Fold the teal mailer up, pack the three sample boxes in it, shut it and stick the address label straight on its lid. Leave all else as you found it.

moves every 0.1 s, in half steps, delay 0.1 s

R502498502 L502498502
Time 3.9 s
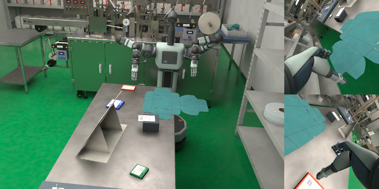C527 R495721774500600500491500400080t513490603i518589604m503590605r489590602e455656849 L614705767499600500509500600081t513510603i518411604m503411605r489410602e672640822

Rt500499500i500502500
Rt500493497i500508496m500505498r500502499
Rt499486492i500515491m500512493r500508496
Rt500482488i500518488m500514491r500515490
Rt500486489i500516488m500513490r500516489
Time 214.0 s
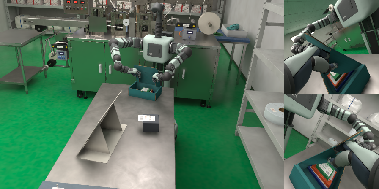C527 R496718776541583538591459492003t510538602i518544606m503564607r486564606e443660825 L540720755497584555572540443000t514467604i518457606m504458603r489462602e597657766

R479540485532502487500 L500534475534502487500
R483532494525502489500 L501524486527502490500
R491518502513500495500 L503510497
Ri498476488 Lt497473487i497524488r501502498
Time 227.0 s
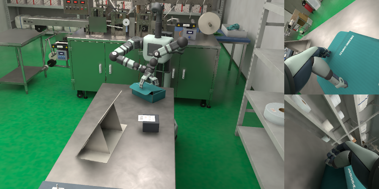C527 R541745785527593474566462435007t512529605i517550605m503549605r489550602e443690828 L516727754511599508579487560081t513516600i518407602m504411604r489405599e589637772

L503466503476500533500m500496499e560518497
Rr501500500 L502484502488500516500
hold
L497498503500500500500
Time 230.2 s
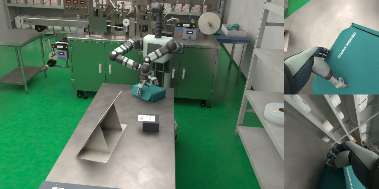C527 R540745785527593474567462436007t512529605i517550605m503549605r491551602e442690828 L514741752539587530569451553081t513516600i517401599m503400601r489405599e566647773

L517502516i501509504m501510503
L512502511i501510504m501511503
Li501511505m501512504
Li500513505m501513504r501501501
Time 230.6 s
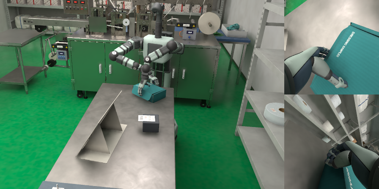C527 R541745786527593474567462436007t512529605i517550605m503549605r491551602e442690828 L515741754540586531568450553081t513516600i518401599m503401601r489405599e566647773

L508502508503502497500i500513505m501513503
Rr498499500 L507502506i500513505m501513503
L497504497500500500500i500514505m501514503
L488502489497500503500
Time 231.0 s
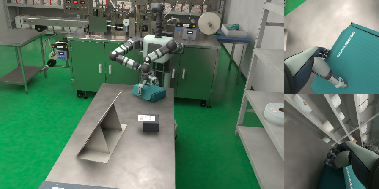C527 R541745786527593474567462436007t512529605i517550605m503549605r491551602e442690828 L515741753540586531568450553081t513516600i518404600m504404602r490405600e566647773

Rr498498500 L492498492497500503500i500512504m500511502
Rr498499500 L498492498497500503500e507504495
L505488505497500505500i500506502m500504501
L508486508497500505500i500503501m500501501
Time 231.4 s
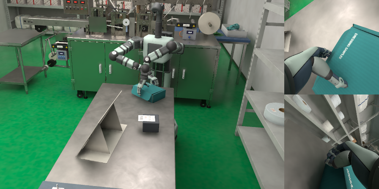C527 R540745785527593474567462436007t512529605i517550605m503549605r489549602e442689828 L513740751537588529570453554081t513516600i518412604m504413604r490405600e566648773

L512484509494500507500i500502500m500499500
L514482511494500509500i500501500m500499500
L515480514494500509500i500501500m500499499
L517478516491500510500i500501501
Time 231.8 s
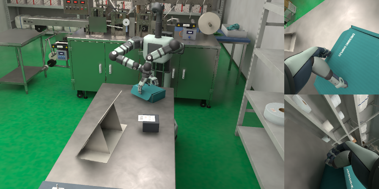C527 R540745785527593474567462436007t512529605i517550605m503549605r489549602e442689828 L515737752532592525572460556081t513516600i518409602m504409604r490405600e572645772

Rr499501501 L518480519491502512500i500501501m499500500
L518482519491502512500
L511488513494500509500i500502500m500500501
Li500501500m501500500
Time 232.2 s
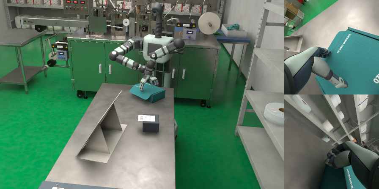C527 R540745785527593474567463435007t512529605i517550605m503549605r488550603e442689828 L518733755524595518575470558081t513516600i518408603m503407603r490405600e581641771

Rr501501499
L500500502i500499499m501500499
Lm500499499
L502498502497500503500i500498499
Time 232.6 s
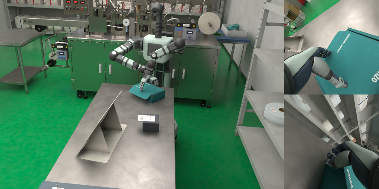C527 R540745785526593474566463435007t512529605i517550605m503549605r489550602e442689828 L518733755523596518575471559081t513516600i518408602m504407603r490405600e582641771

L498496498485500521500m500499500
L493490494471500536500
L491474494470500540500i500499500
L490458491475500535500
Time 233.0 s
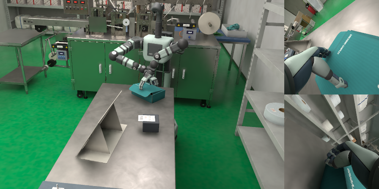C527 R540745785527593474566463435007t512529605i517550605m503549605r489551602e442689828 L516732754506600504579492561081t513516600i518406601m504405602r490405600e588641770

Rr500499500 L492446492479500528500
L489442493483500521500e536496504
L478448487e509492504
L472462479500500500500
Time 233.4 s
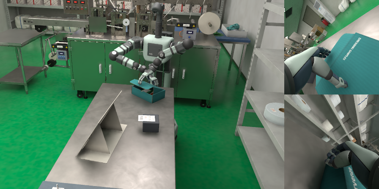C527 R540745785527593474566463435007t512529605i517550605m503549605r489550602e442689828 L513721751488599490578516561081t513516600i518406601m504405602r490405600e598641771

L479480485
L491494496
hold
hold
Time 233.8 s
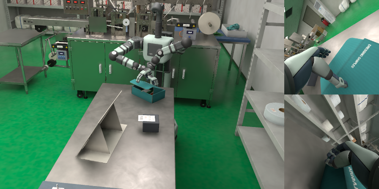C527 R540745785527593474566463435007t512529605i517550605m503549605r489550602e442689828 L509717748489599491578514561081t513516600i518406601m504405602r490405600e596639772

hold
hold
R498500502 L494514492509500490500
L489528485517500477500
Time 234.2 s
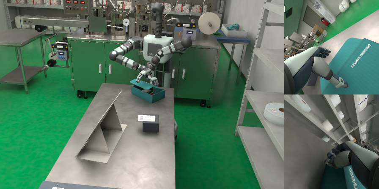C527 R540745785527593474566463435007t512529605i517550605m503549605r489550602e442689828 L510717748490599492578513561081t513516600i518406601m504405602r490405600e596639772

R496500499 L490530490521500470500
R496500499500498500500 L497526497521500470500
L506518508515500481500
L512510511506500491500
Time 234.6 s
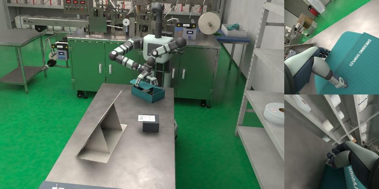C527 R539745784527593474567463436007t512529605i517550605m503549605r489550602e442689829 L509724747509599507578488561081t513516600i518406601m504405602r490405600e584639772

R502500502 L516508512506500493500
L514508511507500489500
L513508513509500488500i500505502
L515506516509500488500i500507503
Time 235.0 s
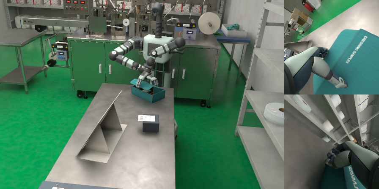C527 R539745785527593474567463436007t512529605i517550605m503549605r489550602e442689829 L511725749515598512577481560081t513516600i518401599m504405602r490405600e582639772

L518508519507500489500
L522508521506500493500i500508504
L524510522i501509504
L522510521i501510504
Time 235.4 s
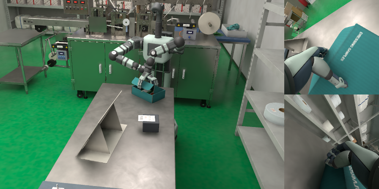C527 R539745785527593474567463436007t512529605i517550605m503549605r490550602e442689829 L514727752521596517576473559081t513516600i517402599m504405602r490405600e581638773

Rr500500501 L515506516500502498500i500510504
Li500509503
Li500508503
L503502503
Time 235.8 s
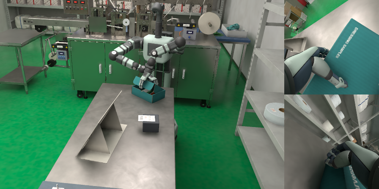C527 R539745785527593474567463436007t512529605i517550605m503549605r490551603e442689829 L516728754522596517576473559081t513516600i518407602m504405602r490405600e583638772

Rr500500499
hold
Li499504502
Rr499500500
L506506510i499503501
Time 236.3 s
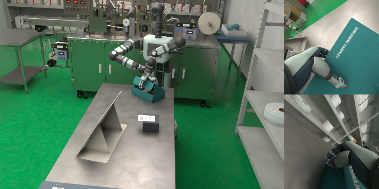C527 R539745785527593474567463436007t512529605i517550605m503549605r490550602e442689829 L516728754522596517576473559081t513516600i518408602m504405602r490405600e583638772

R498500500 L509514514500500498500
L511516515
R496500499 L511516513i501503501
L509514512500500502500
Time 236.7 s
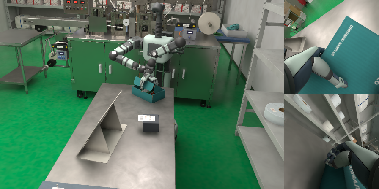C527 R539745785527593474567463436007t512529605i517550605m503549605r490550602e442689829 L517730756522596517576472559081t513516600i517407602m504405602r490405600e583639772

Rr499499500 L509512512497500503500i501502501
L508508510497500503500
hold
hold
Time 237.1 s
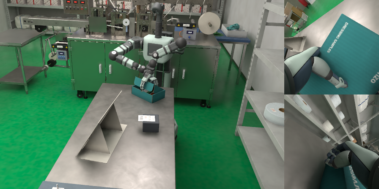C527 R539745785527593474567463436007t512529605i517550605m503549605r489550602e442689829 L519732757520597516576474560081t513516600i518406602m504405602r490405600e584639772

L503508505495502505500
L503510505491502512500
L503512505491500512500i501503500
L503514505491500510500t500498501
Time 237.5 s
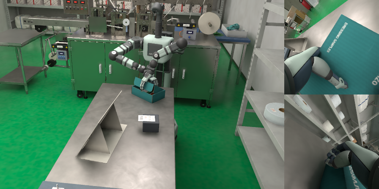C527 R539745785527593474567463436007t512529605i517550605m503549605r489551602e442689829 L518732757516598512577480560081t513518600i518406602m504405602r490405600e586640771

L503514505491502512500t500497501
Rr500499499 L505512505491502512500
L507512506491500512500t501496502i500503502e523522491
L506514508491500510500t501496502
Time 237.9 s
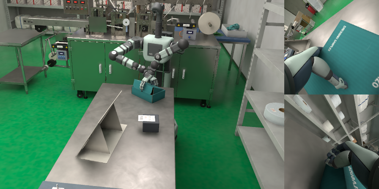C527 R539745785527593474567463436007t512529605i517550605m503549605r489550602e442689829 L518734757509599507578488561081t512517600i518405600m504405602r490405600e589642770

Rr500499500 Li500505503
Lt501494502
Li500507503
Lt501493503m500502501
L507508506i500508503
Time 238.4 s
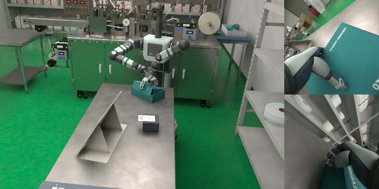C527 R539745785527593474567463436007t512529605i517550605m503549605r490550602e442689829 L518734756507600505578492562081t512518599i518404601m504404602r490405600e591643770

L507500506503502495500t502492503
L507490506509502490500t502491503i500508503
L508482508
Rr499499500 L513482513497500505500t500497501i499508503m500502500
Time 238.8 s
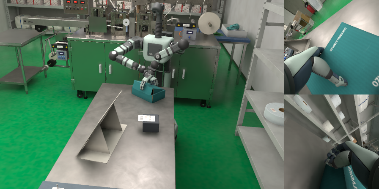C527 R539745785527593474567463436007t512529605i517550605m503549605r490550602e442689829 L518733757511599509578485561081t514512602i518405601m504405603r490405600e589642770

L520488519489500514500t499503499
L523494524488500516500t499505498
L520502521491502510500i500509503
Rr498499500 Lt500503499
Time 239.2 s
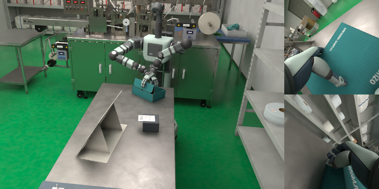C527 R540745786527593474568463437007t512529605i517550605m503549605r490550602e442689829 L520729759502600502578497562081t513514601i517404601m503405602r490405600e595640771

Li500510504
hold
hold
Li500511504
L510508509503502497500m500502501
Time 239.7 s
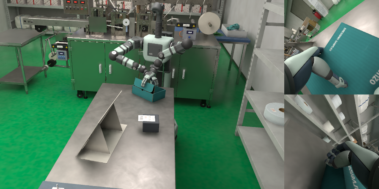C527 R540745786527593474568463437007t512529605i517550605m503549605r490550602e442689829 L521729759501600501579498562081t513516600i517404600m503405602r490405600e597640771

L507500506509500488500i501512505
L502492500515500479500
L498490498518500473500
Rr499500500 L498494500518500473500
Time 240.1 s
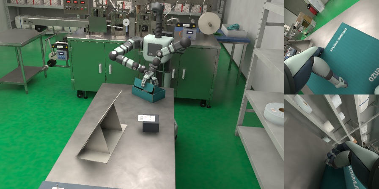C527 R540745785527593474568463437007t512529605i517550605m503549605r489550602e442689829 L520728758510599509578486561081t513516600i518406602m503406603r490405600e593638772

L502498502512500482500m500499500
Li499509502m500499499
Li499508502
Li499507501
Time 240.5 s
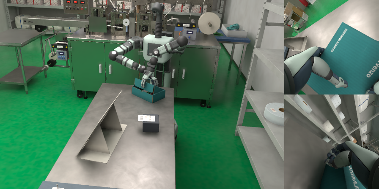C527 R539745785527593474568463437007t512529605i517550605m503549605r489550602e442689829 L520727758520597516576474560081t513516600i518409603m503406603r490405600e587636773

Li499506501
Li499505501
L500510502
L498520500500498500500i499504502
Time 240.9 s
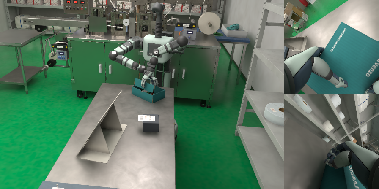C527 R539745785527593474567463436007t512529605i517550605m503549605r489550602e442689829 L520727758520597516576474560081t513516600i518408602m503406602r490405600e587636773

Rr500501500 L496526499i500504502
L498526500i500504502
L500522500497500503500
L503520503492502508500
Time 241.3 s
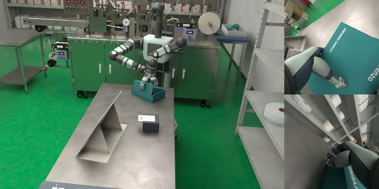C527 R539745785527593474567463436007t512529605i517550605m503549605r489550602e442689829 L519732757519597516575475561081t513516600i517406602m503406602r490405600e585639772

L507518506489502514500e523522489
L506514508488500516500i501505502e527522490
L506510508491500510500e518516494
hold
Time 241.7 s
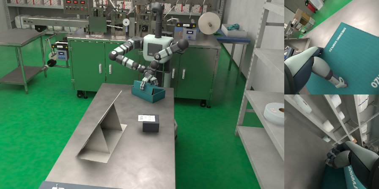C527 R539745785527593474567463436007t512529605i517550605m503549605r490550602e442689829 L518734757510599508577487563081t513516600i517407602m503406602r490405600e589642770

Li500504501
hold
L505506505i501503501
L495502503498502502500i501502501
L482496498497502503500t499499500
L471484485494502507500
